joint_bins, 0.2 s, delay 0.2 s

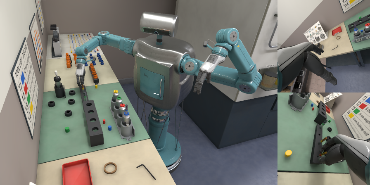R joints 110 99 -104 120 97 -50 -18, 418 -397 905, 0 0 -100, 82 58 0, 14, tips 15 32 124, 24 61 126, 6 62 125. L joints 33 90 37 120 102 -109 32, 339 411 1181, 0 0 -100, -100 0 0, 96, tips 15 12 123, 21 -106 124, 4 -106 125. Torso joints 235. Base. Camera 1115 686 1604, -66 -54 -52, -65 76 4

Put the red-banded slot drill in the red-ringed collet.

128 128 128 128 128 128 128 22 128 129 128 127 128 128 128 128 128 128 128 128 128 128 128 128 255 128 128 128 128 128 128 128 128 128 128 128 128 128
